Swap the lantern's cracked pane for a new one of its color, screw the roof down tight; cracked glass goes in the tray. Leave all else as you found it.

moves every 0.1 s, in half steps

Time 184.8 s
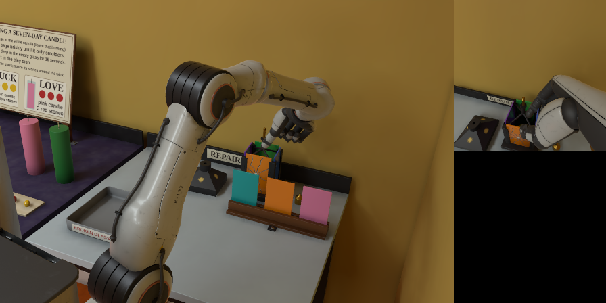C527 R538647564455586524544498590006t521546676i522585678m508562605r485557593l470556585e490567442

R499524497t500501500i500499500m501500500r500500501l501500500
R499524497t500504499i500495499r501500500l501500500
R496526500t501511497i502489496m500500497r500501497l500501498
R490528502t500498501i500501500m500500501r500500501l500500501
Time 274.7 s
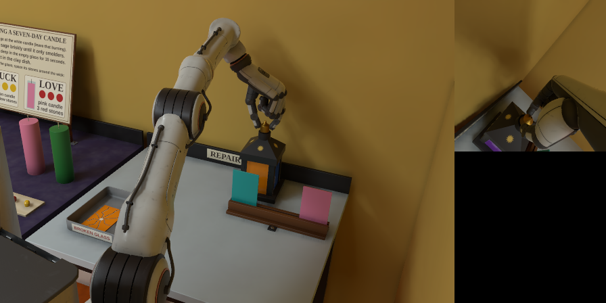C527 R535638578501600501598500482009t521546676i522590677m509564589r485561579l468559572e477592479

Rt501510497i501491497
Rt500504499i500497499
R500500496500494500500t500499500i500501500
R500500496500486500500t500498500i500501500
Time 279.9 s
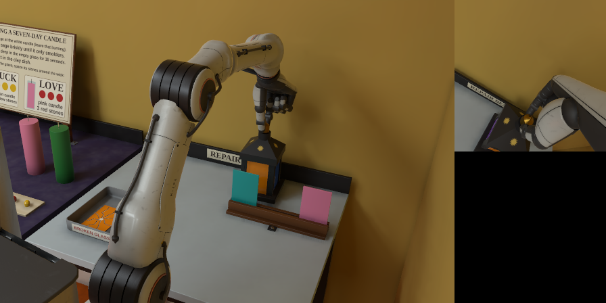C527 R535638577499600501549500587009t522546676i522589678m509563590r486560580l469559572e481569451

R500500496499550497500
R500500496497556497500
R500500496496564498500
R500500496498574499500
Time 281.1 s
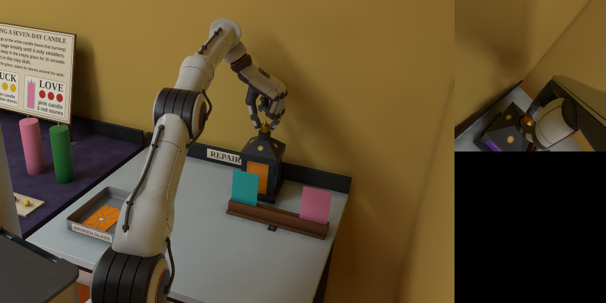C527 R535638578500600501598500482009t520546676i522589678m509564589r485561579l469559572e477591478

Rt501512497i502486496
Rt500505499i501494499
R500498496500494500500t500499500i500501500
R500500496500486500500t500499500
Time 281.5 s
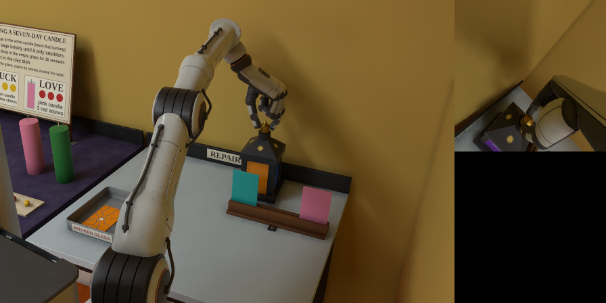C527 R535638578501600501599500485011t521544676i522590678m509564589r485561579l469559572e477591478

R500500496499466502500t500498500i500501500
R500498496499450502500t500498500i500501500
R500496496502436501500t500498500i500502500
R500498496503424499500
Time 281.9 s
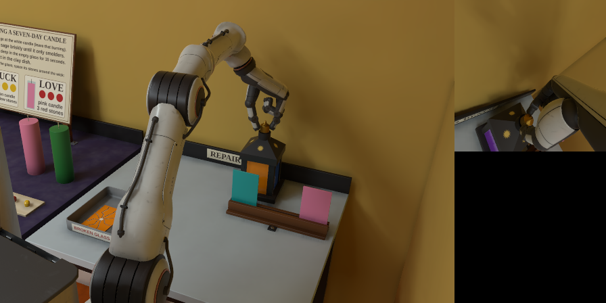C527 R535639578500600498596501526014t520542676i522592678m509564589r485561579l469559572e476579467

R501496494504422500500t500498500m500499502r500499502l500499502
R500496496505422502500m500501505r501499502
R502496496505428502500t501498500m500498509r501497508l500497507
R502494496504436500500m500499505r501498506l500499504
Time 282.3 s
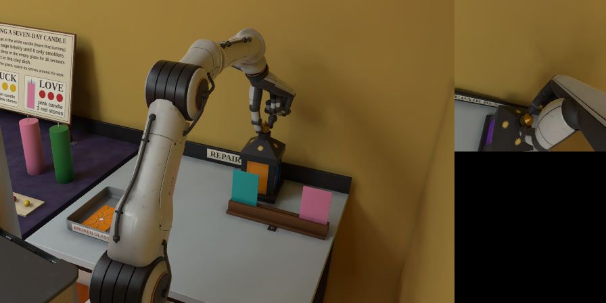C527 R535639577500600498567501574016t521540676i522594678m509562596r486558585l468557577e478570455

R502494496504444500500m500499509r500499504l502498508
R502494496505450502500m500500508r499500503
R502496496503452503500l501499505
R501496498504452502500r500500503
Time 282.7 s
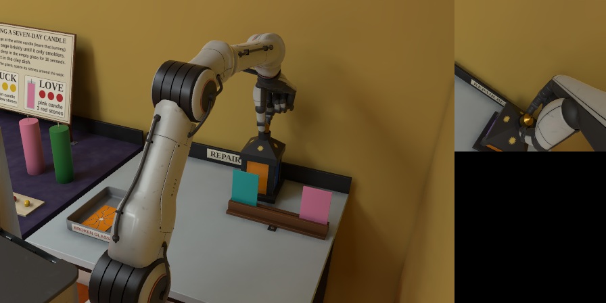C527 R535638577501600499535501594016t521540676i522594678m509562604r486558589l469556583e482569452

R501498498504450502500m499500501r500500503l500500502
R502496496503450503500r500500503
R502496496501448503500r500500503
R501498498502444501500r500499502l501500500
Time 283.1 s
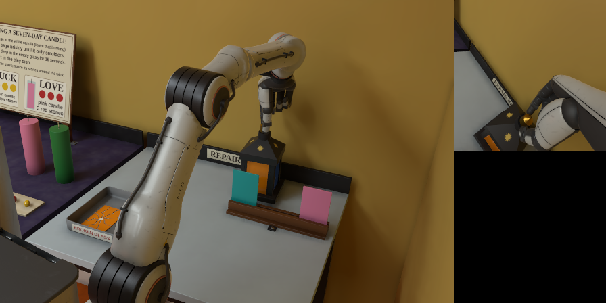C527 R536638577501600499496501600016t521540676i522593678m509562605r486558593l469556585e488573455

R499498497501440503500
R502498496501438503500
R502498496501442503500
R502498496501454503500
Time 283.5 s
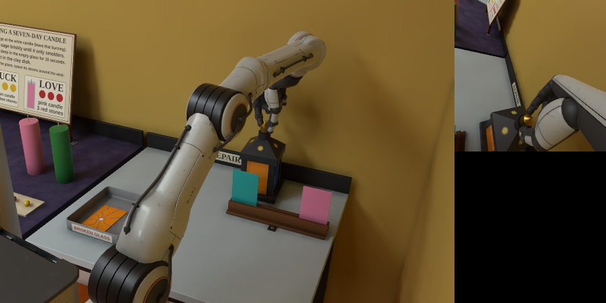C527 R536639577501600500454501589016t521540676i522593678m509562605r486557594l470556585e497584463

R499498497501460503500
R499498497498468504500
R501500498499482502500
R500500496499494502500
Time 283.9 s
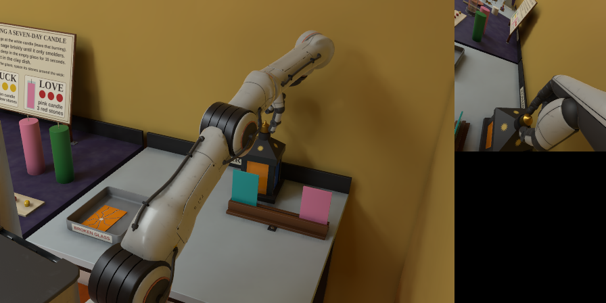C527 R536639577500600500438500578016t521540676i522593678m509562605r486557594l470556585e503596471

R498496495
hold
hold
Rt500503501i501496500m499500501
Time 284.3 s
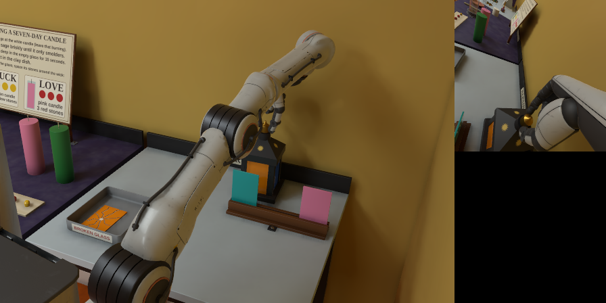C527 R536639577500600500438500578016t521540676i522593678m509562605r486557594l470556585e504597471

R499498497500502500500i501495500
Rt500504500i501495500
Rt500506500i500500499
Rt500506499
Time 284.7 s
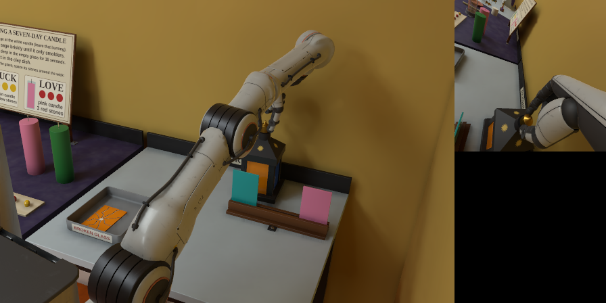C527 R536639577500600499438500579010t521544677i523591678m508562606r486557594l470556585e503597471

R500498496500502500500t500500499i500498499
R499498497500504500500t500504498i500491498m500500498r500500499l500500499
R499498497500508500500t501510497i501485497m500499495r500500496l501500496
R501498498501522498500t501514496i501483496
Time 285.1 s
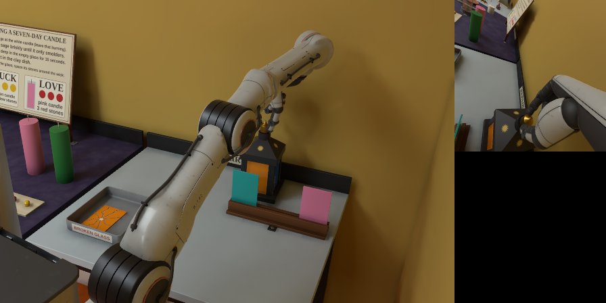C527 R536639577499600499443500582008t521545676i523589678m508561603r486557591l470556582e502595470

R502496496501538498500i501485496m501500495r500500496l501501496
R502498496501548498500m501500495r500500496l501501496
R502498496501556498500r500501496
R502498496501562498500m500500496r500501496l500501497
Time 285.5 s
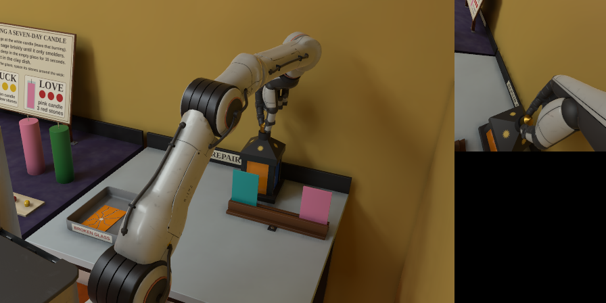C527 R535639577499600499477501597008t521545676i522589678m509562597r486557586l470557578e494580461

R502498496502562496500m500500496r500501496l500501497
R502498496502558496500
R502498496502554496500m500500496r499501496l500501497
R502500496499552497500
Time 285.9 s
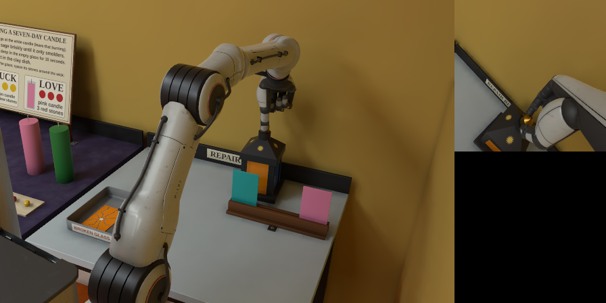C527 R535638577499600500521500598008t521545676i522589678m509562592r486558582l470558574e486571453

R502500496499550497500m500501497r499502498l500501498
R502500496499548497500
R502500496499548497500m500502498r500502499l500501499
R502500496499550497500
